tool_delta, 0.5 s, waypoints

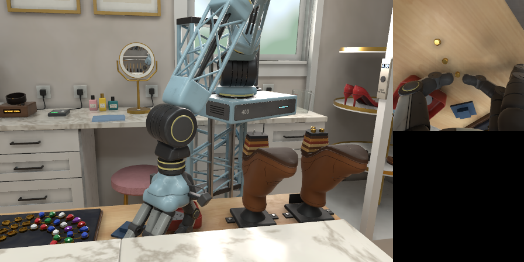R -52 421 638, 0 100 0, -66 0 -75, 18, tips 0 -23 158, 30 122 160, 0 18 160, -30 124 157. Camera 436, 0 24 97, 100 -1 0

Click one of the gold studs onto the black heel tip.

R500500505500500500484t500507500i500504497m500491500r500501499
